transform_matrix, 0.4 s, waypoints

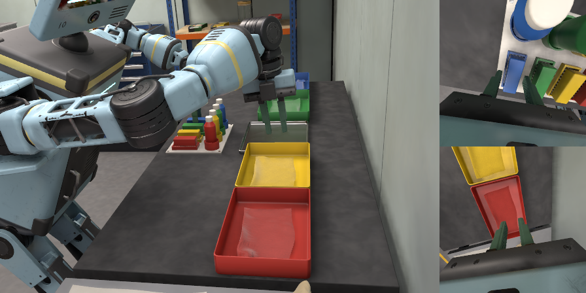R 604 -115 258, 13 -1 -99, 99 -4 13, 24. L 280 544 54, -1 1 -100, -5 -100 -1, 44. Base. Camera 632 -1043 618, -16 91 -39, 99 13 -8
right matrix: 0.040 0.991 0.128 0.604 0.999 -0.039 -0.010 -0.115 -0.005 0.128 -0.992 0.258; gripper: 0.024
left matrix: 0.999 -0.053 -0.009 0.280 -0.052 -0.999 0.009 0.544 -0.010 -0.009 -1.000 0.054; gripper: 0.044
base: 0.000 0.000 0.000

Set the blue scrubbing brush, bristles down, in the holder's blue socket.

right matrix: 0.040 0.991 0.127 0.604 0.999 -0.039 -0.009 -0.116 -0.004 0.127 -0.992 0.259
left matrix: 0.999 -0.053 -0.010 0.280 -0.053 -0.999 0.009 0.544 -0.011 -0.008 -1.000 0.089
